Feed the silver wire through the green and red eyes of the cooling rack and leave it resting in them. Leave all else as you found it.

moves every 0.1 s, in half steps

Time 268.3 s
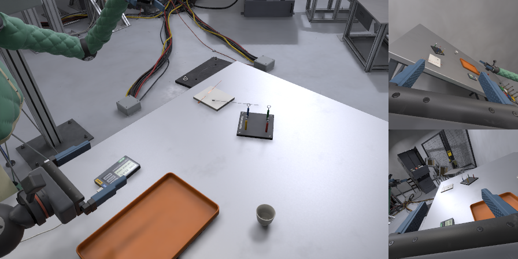C541 R448616359566507575573517434110e298571281 L451602539554507416425460448110e341685627

R498496500 L498498500
R499494502 L499494502
R497486503e510494498 L497486503e503492497
R497476503e510482498 L497478503e501480498
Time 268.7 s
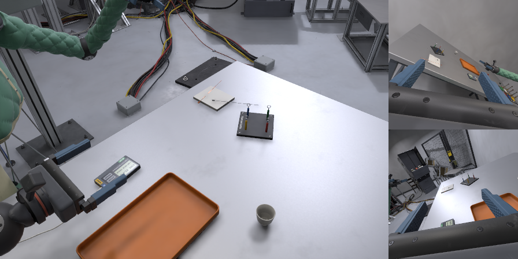C541 R449614359566507575573518434110e298570281 L451600539555507416425460448110e341684627

R496466501e510472498 L496468501e501470498
R496458501e510464498 L498460500e503464497
R498450500e508458498 L499450502e507456496
R498442500e508454500 L499442502e510450498
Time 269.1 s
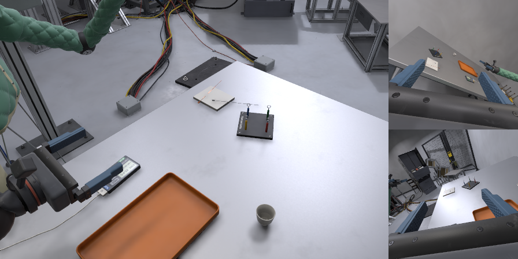C541 R448605359566507575573518434110e298562281 L451591539555507416425460448110e342676627

R499446502e508456500 L497446503e508452498
R497452503e510460498 L497452503e506458499
R497460503e510466498 L496460501e501464498
R498456500e510464498 L498458500e503462497
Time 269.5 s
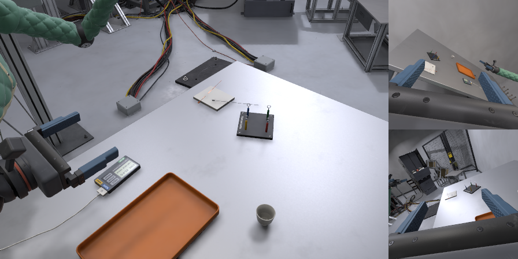C541 R448596359566507575573518434110e298552281 L451581539555507416425460448110e342666627

R498458500e510464498 L499460502e503462495
R496454501e510462498 L497456503e503460497
R497458503e510464498 L496458501e503462497
R497454503e510462498 L496454501e505460497
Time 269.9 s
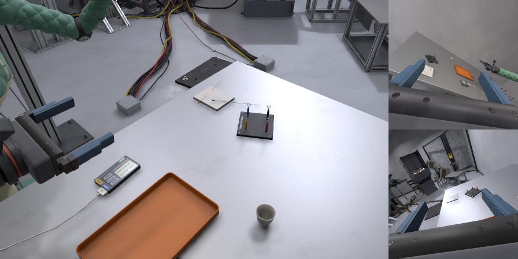C541 R448587359566507575573518434110e298543281 L451572539555507416425460448110e342657627

R499458502e512464497 L499458502e503462497
R498458500e512464497 L499460502e501462498
R496456501e510462498 L497458503e503460497
R496454501e510462498 L496456501e503462497
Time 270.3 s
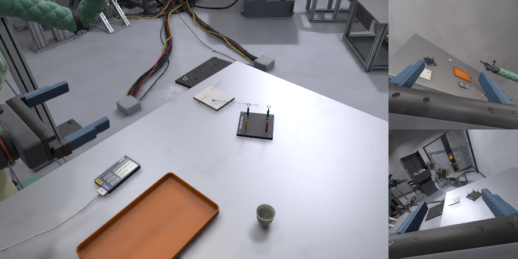C541 R448578359566507575573518434110e298535281 L451564539554507416425460448110e342648627

R497456503e512462497 L496456501e505460497
R499458502e512464497 L497458503e503462495
R499456502e512462497 L499458502e503460497
R496454501e510462498 L499456502e503460497
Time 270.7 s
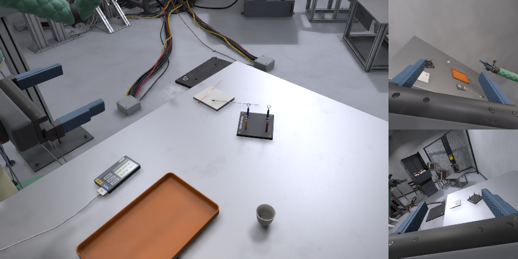C541 R449569359566507575573518434110e298526281 L451555539555507416425460448110e342640627

R496454501e510462498 L497454503e505458497
R496454501e512462497 L496456501e505460497
R497458503e512462497 L496458501e503462495
R497466503e514466497 L497466503e499466494
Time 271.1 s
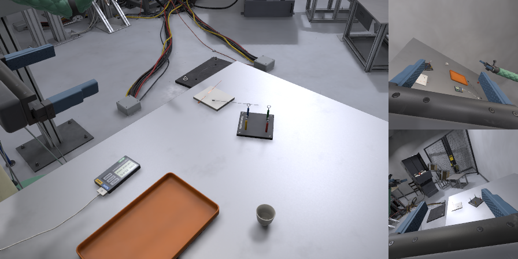C541 R448561359566507575573518434110e298517281 L451546539555507416425460447110e342631627

R499476502e515476494 L497476503e497476495
R498486500 Le501488496
hold
R497494503
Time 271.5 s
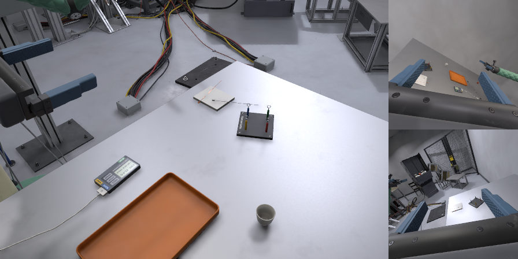C541 R449559358566507575573518434110e298513281 L451545538554507416425460448110e341627627

hold
hold
R497498505500500500497
R506508515498504500500
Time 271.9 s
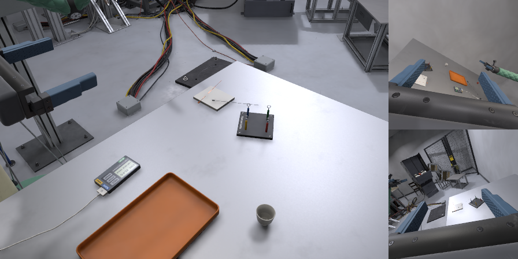C541 R449559359566507574573518433109e298513281 L451544539555507416425460448110e341627627

R516520531497508503492
R525532547496512507500
R531538554494514508493 L499496502
R525532547493512506500
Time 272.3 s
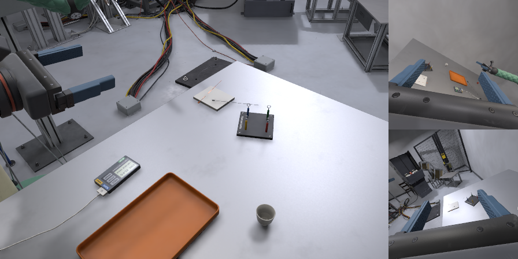C541 R455567369572513568566518427095e305522278 L451544539554507416425460448110e341627627

R516520535497510505500
R511516528499508502500
R510516526497506503500 L494496501
R512516526497506503500
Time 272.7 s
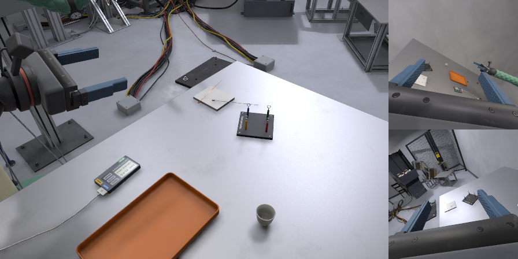C541 R458571374575516564562518423095e311532276 L451544539555507417425460447110e341627627

R512518526497508503493
R512516526497506503500 L499498502
R510512524497506505500
R510512524
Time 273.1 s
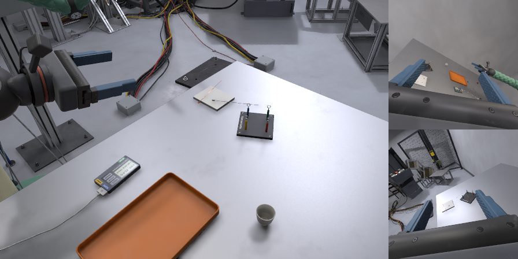C541 R461575380578520560557518420088e316543275 L451544539555507416425460448110e341627627

R509512522499506502500
R509514521497506503500
R509512522497506503500
R509512522499506502500
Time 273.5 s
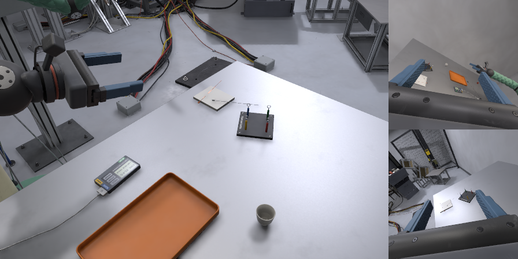C541 R464579384580522556553518417088e321551275 L451544539555507416425460447110e341627627

R516522535497508503493e561512504
R530540557494514508500e599500512
R540554575492520510487
R545554578492522510500
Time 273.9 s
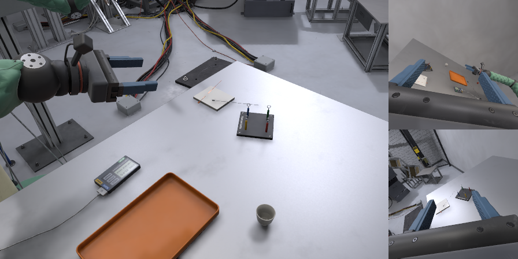C541 R471588396584529546543517411074e339552277 L451544539555507416425460447110e341627627

R545558578490522511493 L497498503
R542558576490520511500
R538556575492520510494
R539558579492520510500
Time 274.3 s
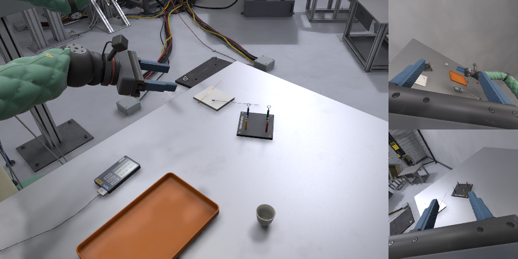C541 R481602413587538531527514405061e369551287 L451544539555507416425460447110e341627627

R541556579490522511493e655498583 L496496501
R540556575490522511500
R540554577490520511493 L496498501
R539558577491520512500
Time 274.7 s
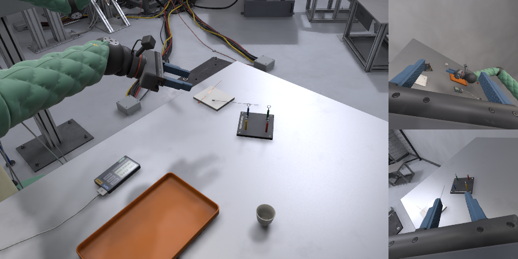C541 R491615429587546514512509401047e398552305 L451544539555507417425460447110e341627627

R540554577492520510493
R538554575492520510500e609518614
R539558577490522511493e604522622
R538558575490522511500e592528622
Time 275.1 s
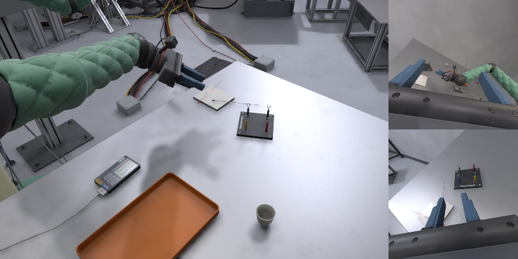C541 R499626443585553500498504400033e421556328 L451544539555507417425460447110e341627627

R534558568494518510495e576528614 L496496501
R527556553497510505500
R519554537499504502496
R512548526
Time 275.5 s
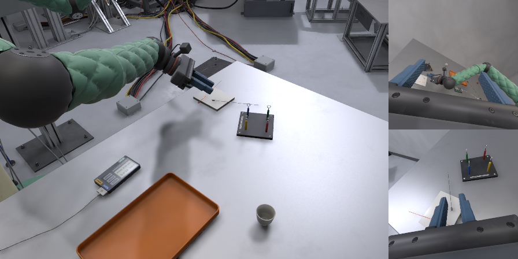C541 R506640456582556491489500401024e432562345 L451544539555507416425460448110e341627627

R509540521500500500500
R508534515
R506520509
hold
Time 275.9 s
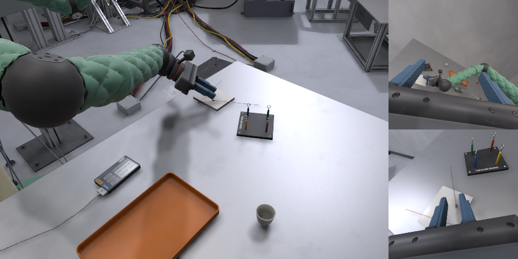C541 R508647460582556491489500401024e434566351 L451544539555507416425460448110e341627628

R498498500500500500497
R498496499500500500497
hold
hold
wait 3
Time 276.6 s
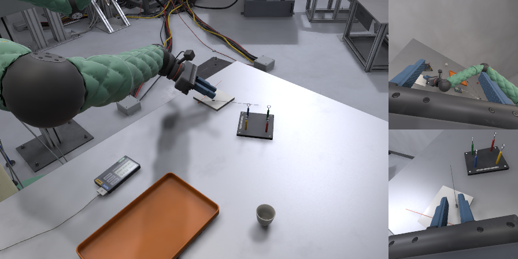C541 R508647460582556491489500401021e435567351 L451544539554507416425460448110e341627627

R495496497
hold
R497496497
hold
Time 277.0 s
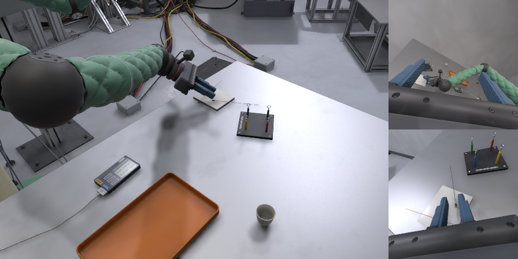C541 R507647459582556491489500401021e434566351 L451544539554507416425460448110e341627627

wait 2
R500500498
R500504498
R500508498
R500508498500500502500
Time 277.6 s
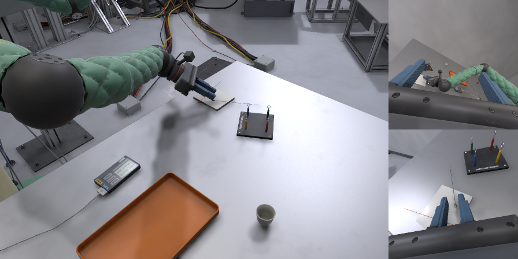C541 R507648459582556491489500401021e434567351 L451544539555507416425460448110e341627627

R501506496
R501506496
R500506498
R498506499
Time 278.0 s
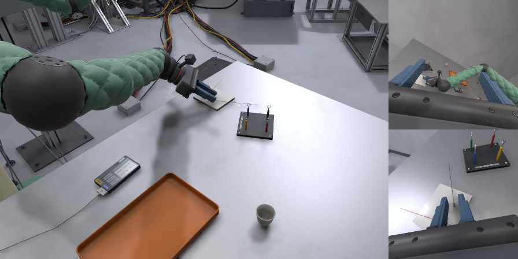C541 R508650459581557491489500401021e434568351 L451544539555507416425460448110e341627627

R498506499
R498506499
R498504499
R498504499
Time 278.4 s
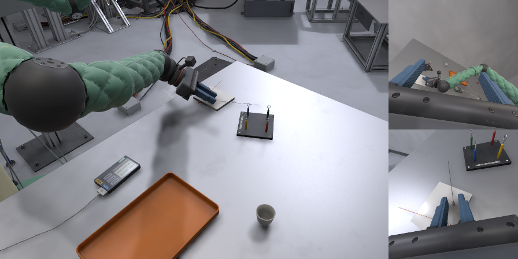C541 R508652459581557491489500401021e434569351 L451544539555507416425460448110e341627627

hold
hold
R498498499500500500479
hold
hold
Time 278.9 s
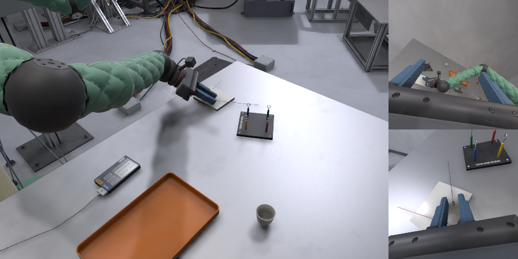C541 R508652459582557491489500401016e434569351 L451544539555507416425460448110e341627627

hold
R500498498
hold
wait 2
R498484499
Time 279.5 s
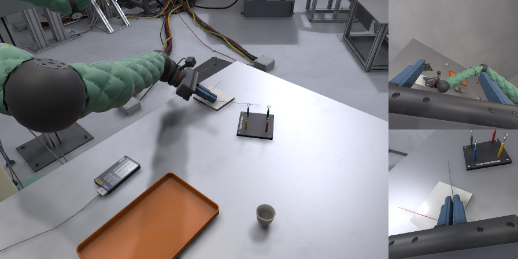C541 R508652459581557491489500401004e434569351 L451544539554507416425460448110e341627627

R498470499
R500450498e505474503
R501438496
R506434480500492500500
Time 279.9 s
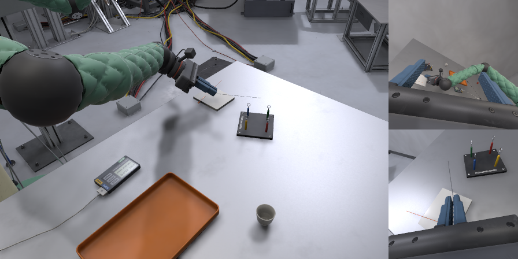C541 R508645459582557491489500401004e434564350 L451544539554507416425460448110e341627627

R510442463500482498500
R514462447499472496500
R517478439499466494500
R519488434499462494500
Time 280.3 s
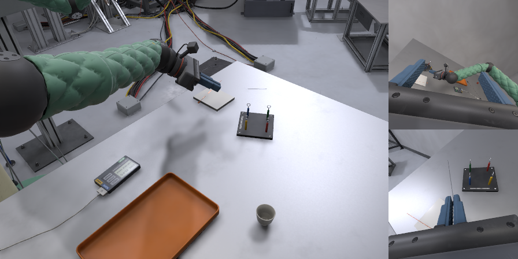C541 R511635449583555505507499400004e426558334 L451544539555507416425460448110e341627628

R519492434497462497500
R519492434497462497500e450478436
R518490436499464494500e455482447
R516490435499464494500
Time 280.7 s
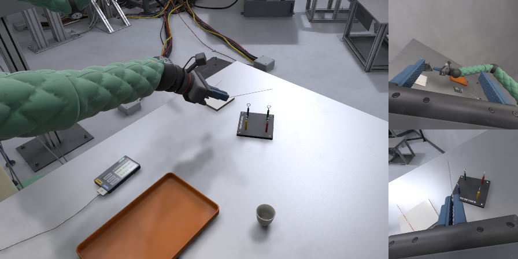C541 R516634435581553527534496406004e414553319 L451544539555507416425460448110e341627627

R516492435497462497500
R516490435497462497500
R516490437499464494500
R516490435499464494500
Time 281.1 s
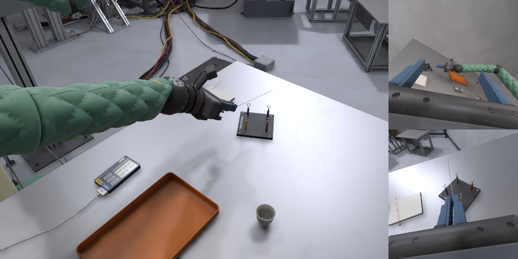C541 R520632421572551547558493419004e404549309 L451544538554507416425460448110e341627627

R516492435497464497500
R514490435497464497500
R512488438497464495500 L497498505
R513488433497462495500
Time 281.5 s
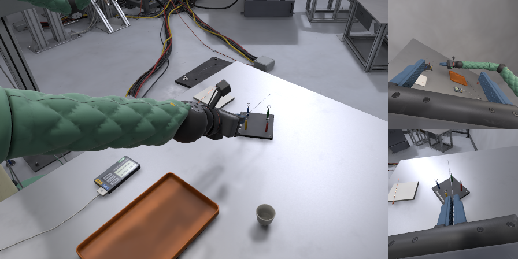C541 R523631408561549562575490435004e401539307 L451544538554507416425460448110e341627627

R514490435497464497500e513496511
R511490434497464497500e512520507
R509492432497464497500e512538506
R510492438497466495500e512544507
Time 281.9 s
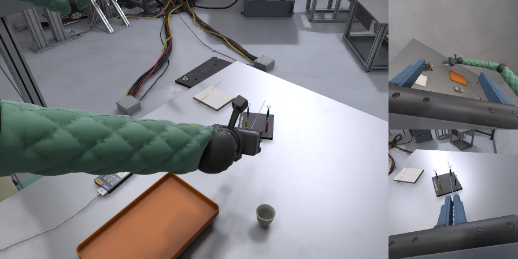C541 R526630391541549577591485461004e400541306 L451544539555507416425460448110e341627627

R509492449497470497500e517544512
R507492459499476496500
R503492470500484498500
R499494488500492498500
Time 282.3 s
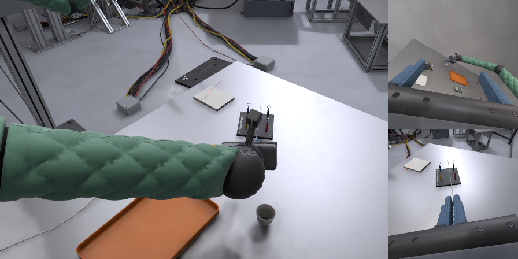C541 R528629382527549583596483478004e402546307 L451544539555507416425460448110e340627627

R499494496
hold
hold
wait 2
R497494505
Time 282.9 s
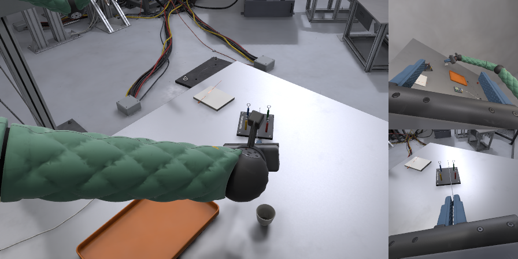C541 R529629381527549583596482480004e402547307 L451544539554507416425460448110e340627627

hold
R497494505
hold
hold
hold
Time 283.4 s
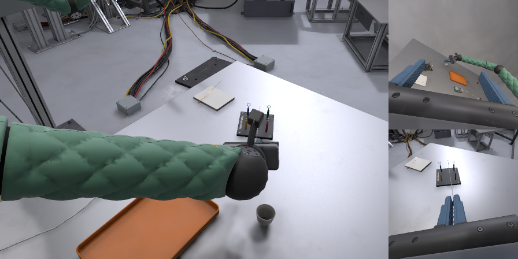C541 R529629382527549583596482480004e402546307 L451544539555507416425460448110e340627627

R508514500
R520532497498502500500
R528546498
R526550498e547538544
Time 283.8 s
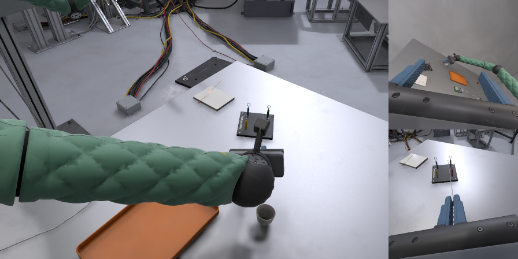C541 R532634381527550582596483479004e406550311 L451544539555507416425460447110e340627627

R515538501e537528536
R502518500500502500500
R496504499
L494496501
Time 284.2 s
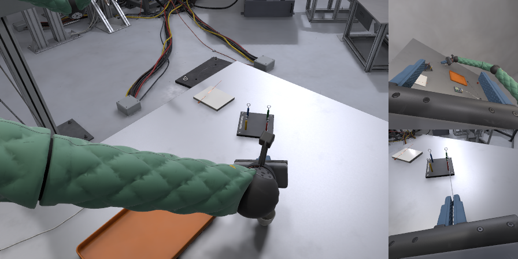C541 R535642381527550582596483478004e409553314 L451544539554507416425460448110e341627628

hold
hold
L499498502
R498496500
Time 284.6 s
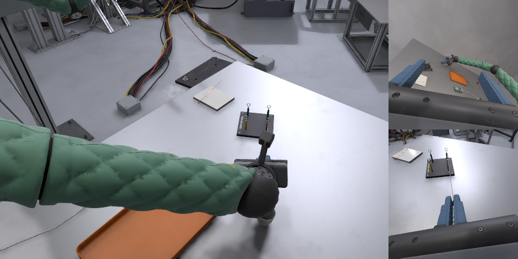C541 R535642381527550582596483478004e409553314 L451544539555507416425460447110e341627627

hold
hold
hold
hold
R499496504
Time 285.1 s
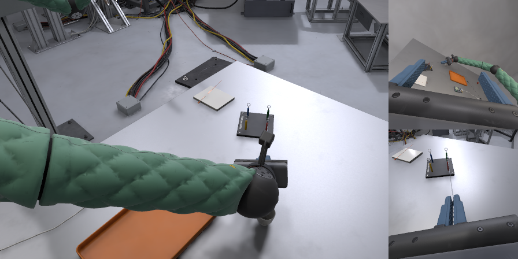C541 R535642381527550582596483478004e409553314 L451544539555507416425460448110e341627627

R500496508
R501494512
R500494516
R501496522
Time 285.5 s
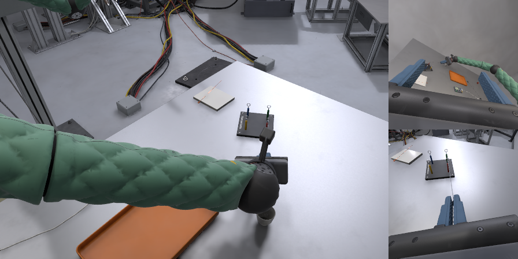C541 R536642384527550582596483478004e410553315 L451544539554507416425460448110e341627627

R502496524
R502496528
R503494532
R505494532
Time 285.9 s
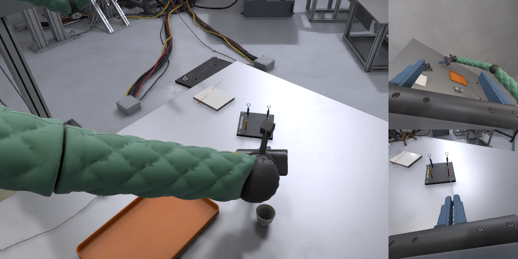C541 R537642389527550582596483478004e412554317 L451544539554507416425460448110e341627627

R505496532
R503496530
R503496530e528504531
R503496530
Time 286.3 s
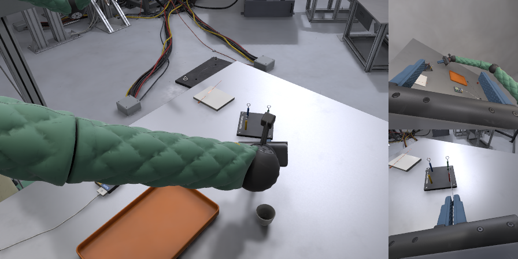C541 R538642395527550582596483478004e414553319 L451544539555507416425460448110e341627627

R503494532
R504496536
R507496539
R508496543
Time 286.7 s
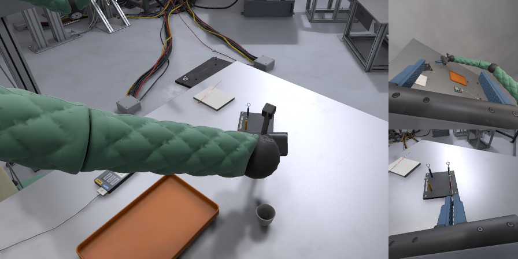C541 R540642403527550582596483479004e417553323 L451544539555507416425460447110e341627627

R506494544
R506496542
R504498536
R502500528e524506533
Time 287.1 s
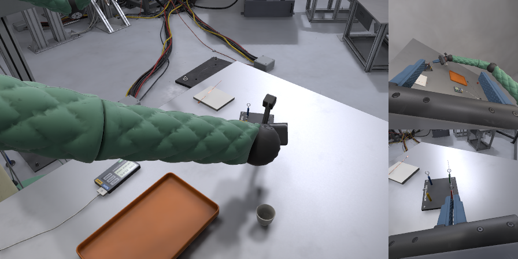C541 R542642412527550582596483478004e420554327 L451544539554507416425460448110e341627627

R500498518
hold
hold
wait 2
R499496502500500500518
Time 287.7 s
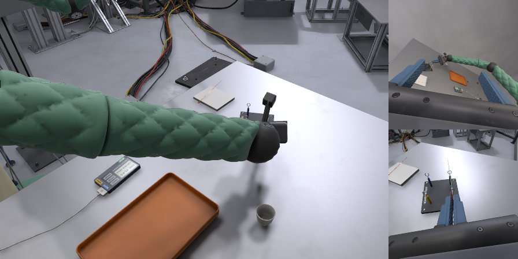C541 R542642413527550582596483478004e421553328 L451544539555507416425460447110e340627627

hold
hold
hold
R496494501500500500504
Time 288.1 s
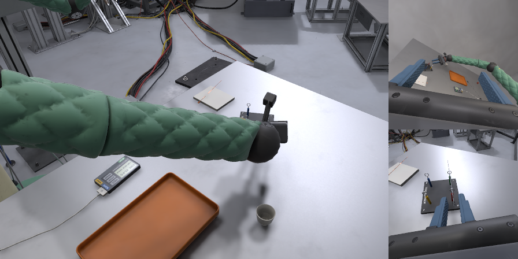C541 R542642414527550582596483478022e422553328 L451544539555507416425460448110e340627627

R495488495
R493480487500500498510
R489468478
R487454470500500500516
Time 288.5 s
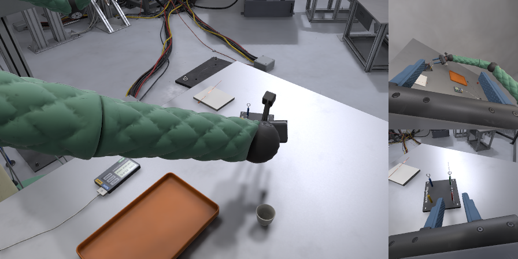C541 R541639411528550582596482478036e419552325 L451544539554507416425460448110e340627627

R486440464
R485436462500498500508
R486444468e490476492
R489456478
